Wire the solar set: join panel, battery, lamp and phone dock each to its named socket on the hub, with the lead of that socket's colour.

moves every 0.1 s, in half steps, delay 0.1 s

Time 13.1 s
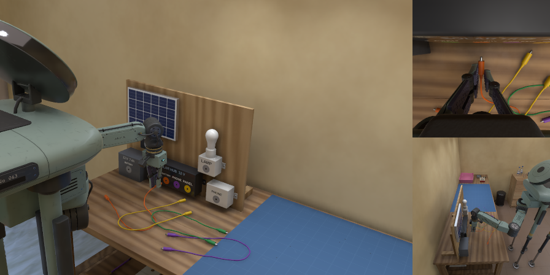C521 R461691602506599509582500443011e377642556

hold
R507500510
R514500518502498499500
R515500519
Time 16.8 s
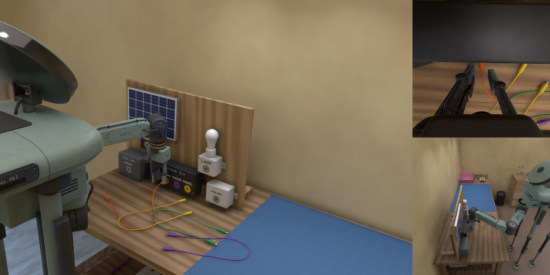C521 R463686606506599510584500445028e381639557

R405486461497440499500e422484459
R407494465497428499500e428486456
R411500467496424502500
R411502467496422502500
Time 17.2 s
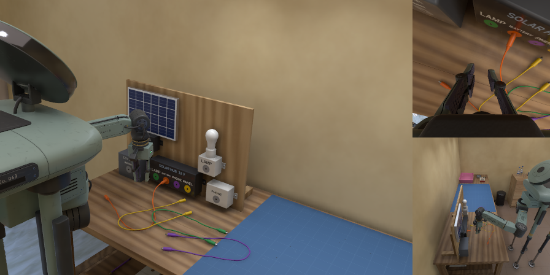C521 R445682598502599511598500482028e365636548

R411504467497422499500
R411510467497426499500e438496446
R416520469497440499500
R430528473498456501500
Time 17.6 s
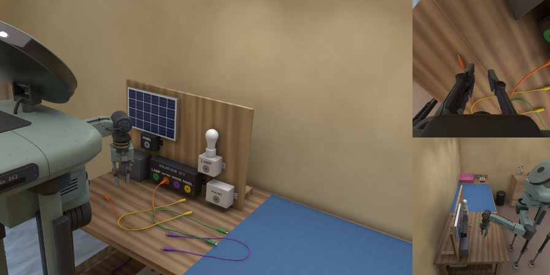C521 R426683591497600509593499537028e352636538

R455536483498476501500
R480536492498490501500
R495526498
R500510500
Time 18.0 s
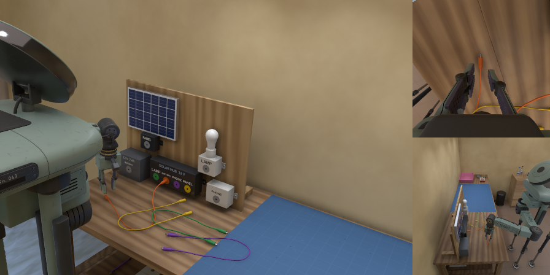C521 R415690587495600508583500556028e344639531

hold
hold
hold
R500516500500502500500
